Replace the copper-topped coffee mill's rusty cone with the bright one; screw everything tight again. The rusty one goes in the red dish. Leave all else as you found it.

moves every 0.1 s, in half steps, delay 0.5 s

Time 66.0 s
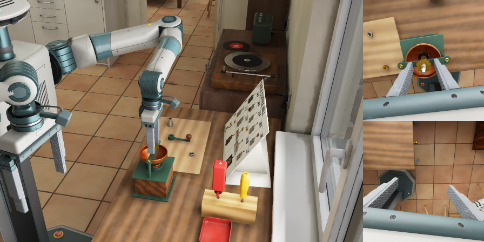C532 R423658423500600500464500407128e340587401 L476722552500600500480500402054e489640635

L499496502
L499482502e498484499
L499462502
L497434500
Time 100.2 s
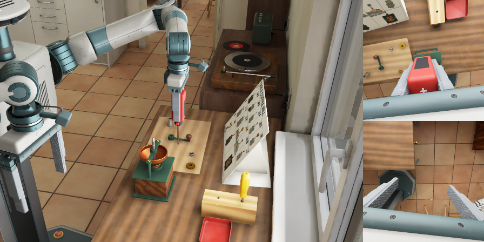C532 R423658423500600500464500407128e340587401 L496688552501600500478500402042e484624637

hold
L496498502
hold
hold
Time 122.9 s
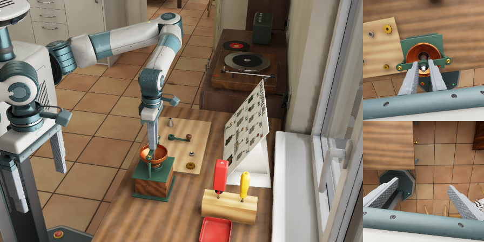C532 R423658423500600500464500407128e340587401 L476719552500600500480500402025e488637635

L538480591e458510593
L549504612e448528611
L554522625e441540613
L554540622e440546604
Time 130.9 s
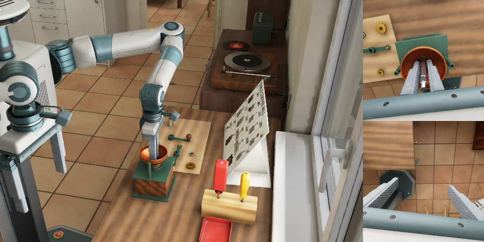C532 R423658423500600500464500407128e341587401 L476734552500600501480501402019e490646632

L499394502500500500500
L506408492500504500500
L519430477500514500500
L543454453500524500500
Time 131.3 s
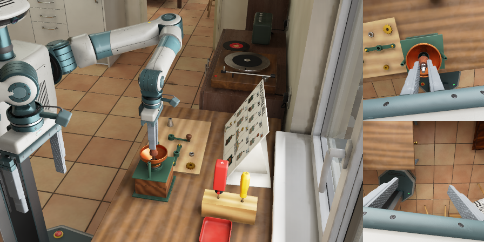C532 R423658423500600500464500407128e341587401 L476718552500600500480500402019e488638634

L565476427500532500500e523494430
L582494407500536500500e528502411
L590504398498538499500e529508401
L592510398498542499500
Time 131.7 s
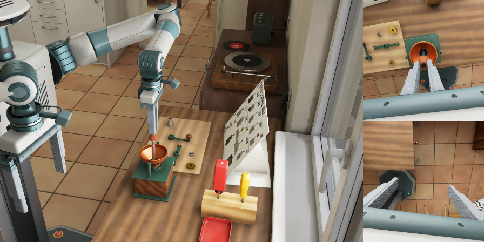C532 R423658423500600500464500407128e341587401 L477702551500600500479500402019e486628635

L592514398498542499500
L593520400498544499500
L591528399498546496500
L590536401498548496500
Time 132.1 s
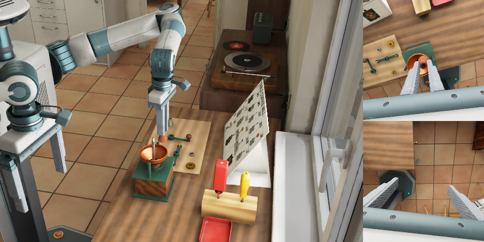C532 R423658423500600500464500407128e341587401 L487698540499600501462500407019e489626626

L587544404498548496500
L585552409497548497500
L580560416497548497500
L570572423497548497500
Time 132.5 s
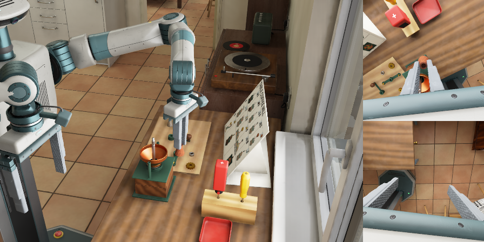C532 R423658423500600500464500407128e340587401 L502701523498600501442500419019e493629609

L564584431498548496500
L555596442500548497500
L547608451500550497500
L537618463498548499500
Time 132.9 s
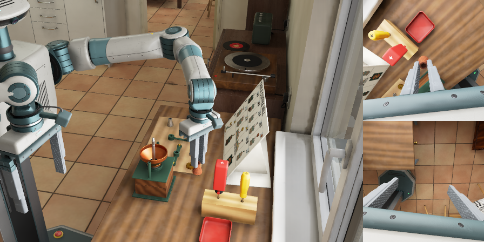C532 R423658423500600500464500407128e340587401 L516708507499600501422499437019e495636591

L525626477498544499500
L515614489500536497500
L505592497
L502560501
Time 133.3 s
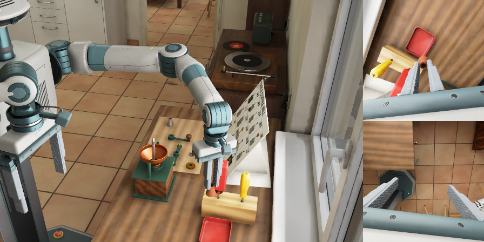C532 R423658423500600500464500407128e340587401 L527722496499600501408499460019e494645576

L499530502
hold
hold
L499498504
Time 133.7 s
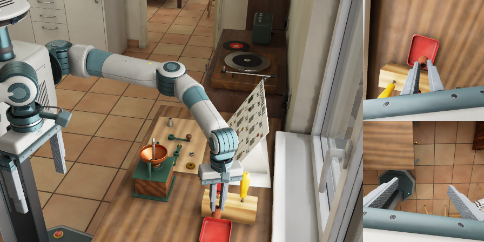C532 R423658423500600500464500407128e340587401 L531741491499600501402499483019e492658566

hold
hold
hold
hold
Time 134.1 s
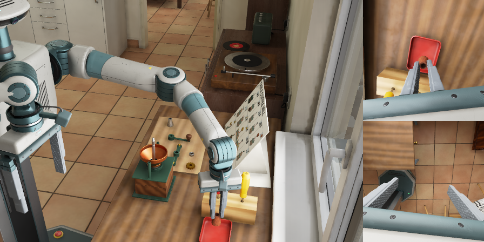C532 R423658423500600500464500407128e340587401 L531747491500600501401500485019e491662565

hold
L499496504
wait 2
L500516500497500500500
L500536497
L500562497
L498572499
L497562500
L497542500
L499520502
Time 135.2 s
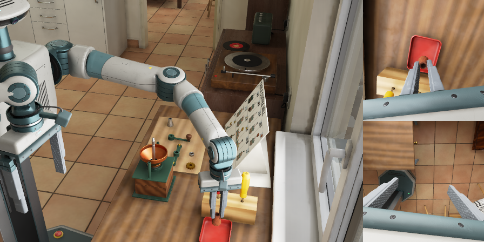C532 R423658423500600500464500407128e340587401 L531747491500600501401500485019e491663565

hold
hold
hold
L497498503500500500517
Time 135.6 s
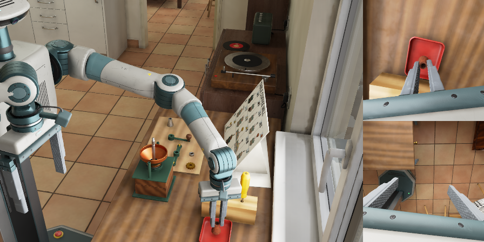C532 R423658423500600500464500407128e340587401 L531758491499600500401499485019e489669563

hold
hold
hold
hold
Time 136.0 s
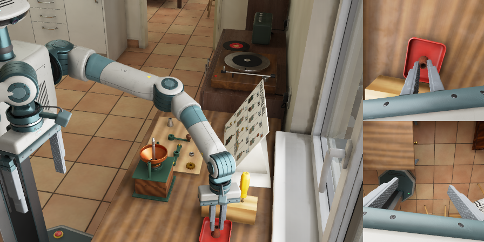C532 R423658423500600500464500407128e340587401 L531760491500600500401500485019e489671562

L500488503
L500478503
L500454503
L497434503
L497412503
L497398503
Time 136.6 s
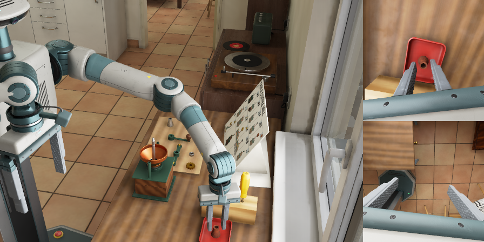C532 R423658423500600500464500407128e340587401 L531760491500600500401500485036e489671562

L496382505500494500500e509430508
L498368506500486500500e508420509
L497356510500480500500
L494354519500478500500
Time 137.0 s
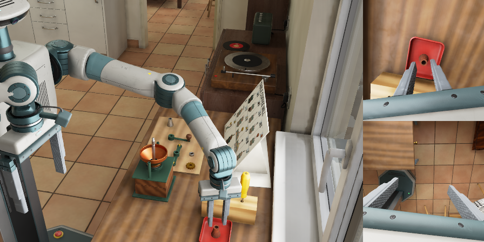C532 R423658423500600500464500407128e340587401 L531753491500600500401500485036e490668563

L489364538500476500500
L484382559502474501500
L476418590500476503500
L470454616500476503500
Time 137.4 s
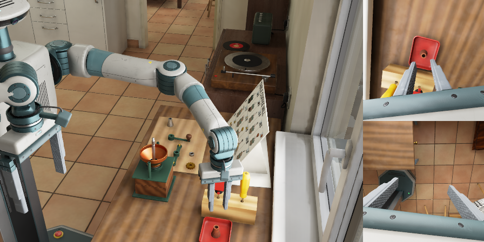C532 R423658423500600500464500407128e340587401 L531735491500600500402500481036e492657566

L466484636499478502500
L463496645499478502500
L462500646500478503500
L461500648502478501500
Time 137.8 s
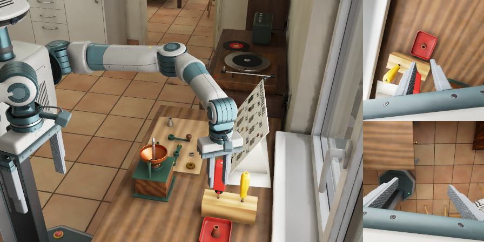C532 R423658423500600500464500407128e340587401 L530714497501600500405501468036e493643573

L459502647502480501500e483496638
L461502648502480501500e474496638
L462500646500480503500
L462500646500478503500
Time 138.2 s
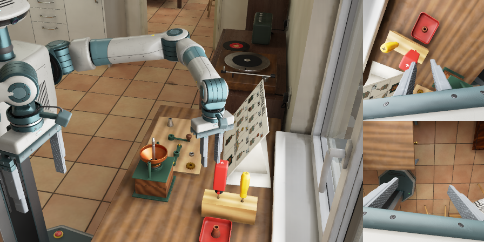C532 R423658423500600500464500407128e340587401 L525710517501600499410500456036e495639595

L461500645500478503500
L461502645500478503500
L461502645502478501500
L461502645502478501500
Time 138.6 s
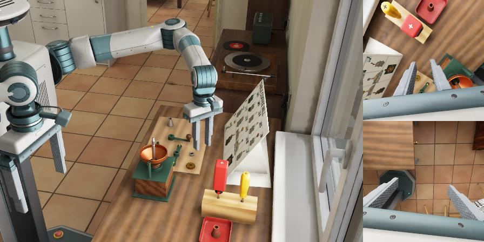C532 R423658423500600500464500407128e340587401 L519710540501600499416501446036e493638619

L461502645502478501500e424512620
L462504644502478501500
L462506644502478501500
L462508644502478501500
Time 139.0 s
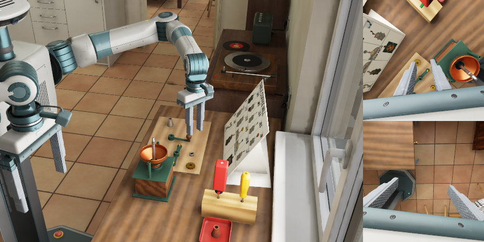C532 R423658423500600500464500407128e340587401 L513710564501600499423500436036e485639642

L460512642502478501500
L460514642502476501500
L462520641502476501500
L462524641502476501500
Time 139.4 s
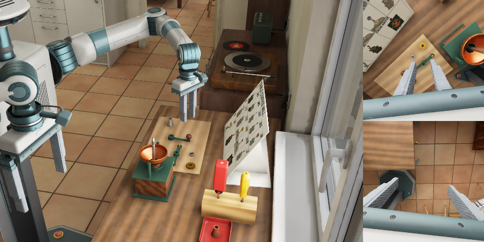C532 R423657423500600500464500407128e340587401 L507711587501600499431500427036e473641663

L463530639500476500500
L464536638500474500500
L464546635502472501500
L464556629502472501500
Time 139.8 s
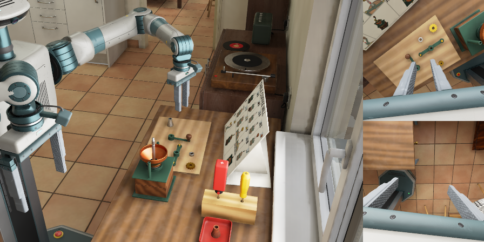C532 R423657424500600500464500407128e341587401 L501713610500600499441500419036e457646680

L466570621502472501500e405528535
L469584610501472498500e416526528
L475600591501472498500e438524518
L480610570501472498500
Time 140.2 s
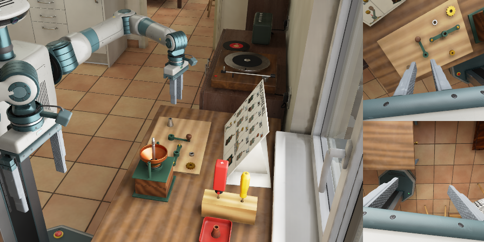C532 R423657424500600500464500407128e341587401 L495718632500600499453499412036e438652692

L486598544500478500500
L491576523501484498500
L495542509
L496518502
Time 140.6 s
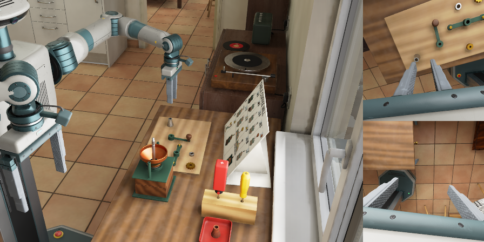C532 R423657424500600500464500407128e341587401 L490730652500600499468499405036e422657699

hold
L498498499500500500500
L498498499
hold
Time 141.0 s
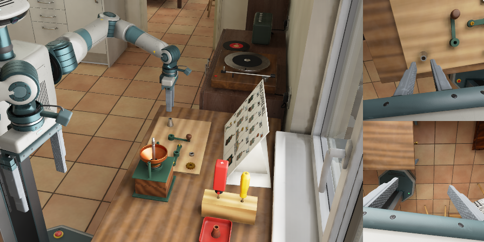C532 R423657424500600500464500407128e341587401 L488746659500600499479499402036e417658700

L498506499
L500522500
L500542500
L500558500
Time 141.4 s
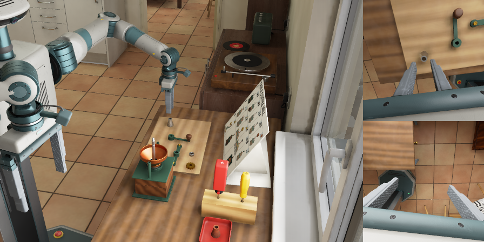C532 R423657424500600500464500407128e341587401 L488747659500600500480500402036e416658700

L498560499
L498546499
L497528500
hold
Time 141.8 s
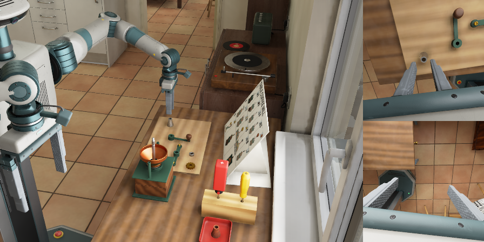C532 R423657424500600500464500407128e341587401 L488749659500600500480500402036e417658700

L498504499
L498500499
hold
hold
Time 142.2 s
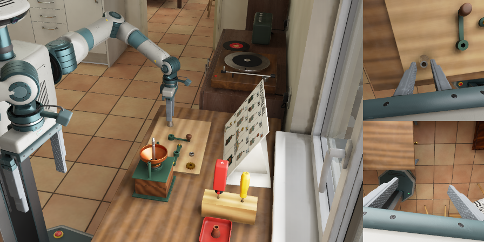C532 R423658424500600500464500407128e341587401 L488758659499600500480500402036e421658699

L497498500500500500476
hold
hold
hold
L498482499
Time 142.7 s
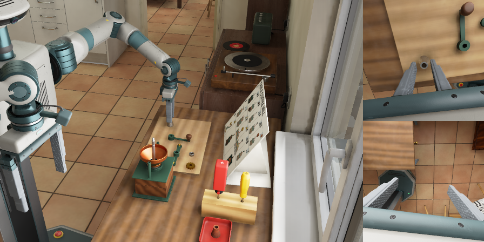C532 R423657424500600500464500407128e341587401 L489759659500600500480500402036e422658699

L498454499500500500490
L498418496
L497388492e469506508
L494370482e476510506
L493364471
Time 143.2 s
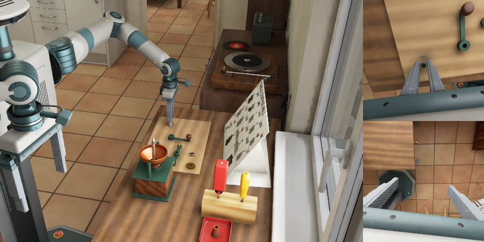C532 R423657424500600500464500407128e341587401 L488759659500600500480500402019e422658699

L491366455
L487374439
L485382422
L483392406
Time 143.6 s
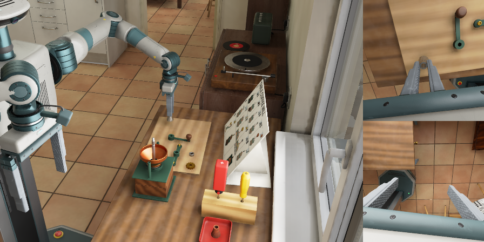C532 R423657424500600500464500407128e341587401 L488750659500600500480500402019e418658700

L482404395
L479416385
L476428380
L476436374
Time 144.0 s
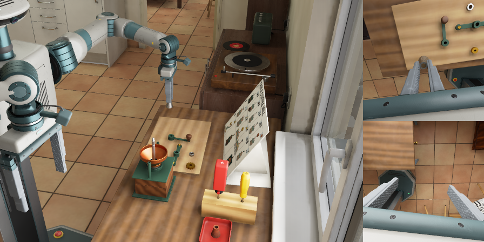C532 R423657424500600500464500407128e341587401 L488728653500600500480500402019e417658700

L474446370
L475452366
L474460365e609452430
L475466363e611446419
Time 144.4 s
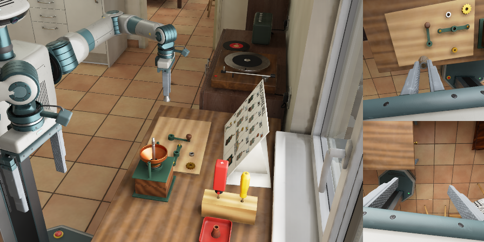C532 R423657424500600500464500407128e341587401 L485712637500600500480500402019e426655698

L475472363e610442407
L473476362e608444400
L473480362e605446389
L473484362e600450383
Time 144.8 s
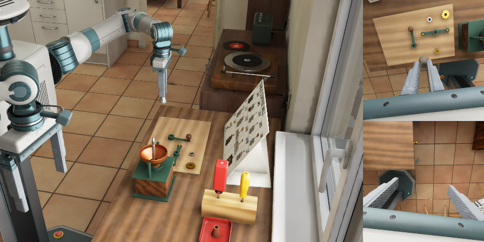C532 R423657424500600500464500407128e341587401 L482703617500600500480500402019e442649690

L473488362e595452370
L473490362
L474494365
L475500371
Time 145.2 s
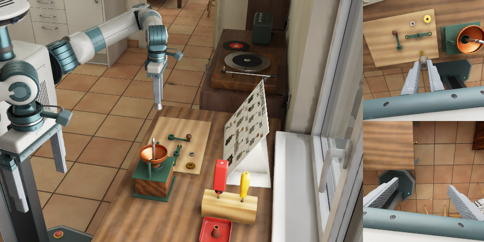C532 R423658423500600500464500407128e341587401 L478699595500600500480500402019e460641677

L479510398
L486522436
L492524469
hold
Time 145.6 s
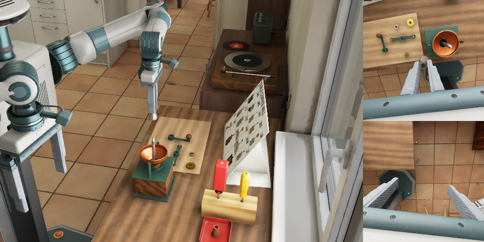C532 R423657423500600500464500407128e341587401 L474697572500600500480500402019e475632657

hold
hold
L500498500
L500498500
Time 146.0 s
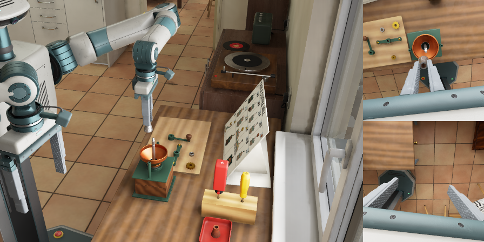C532 R423658423500600500464500407128e341587401 L471698554500600500480500402019e485629638

hold
L507500501
L515500497
L525500495501500498500e502496491
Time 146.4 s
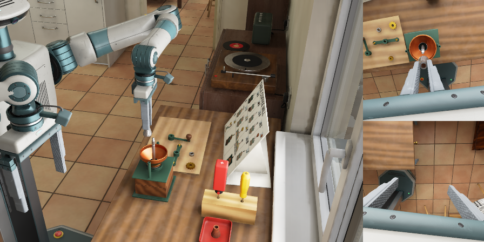C532 R423657423500600500464500407128e340587401 L471700553500600500480500402019e486630637

L531502492
L524506494
L513512498
L503522500
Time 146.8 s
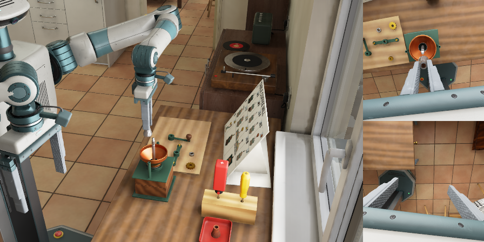C532 R423658423500600500464500407128e341587401 L471700553500600500480500402019e486631637

L499530502
L499542502
L499548502
L499544502
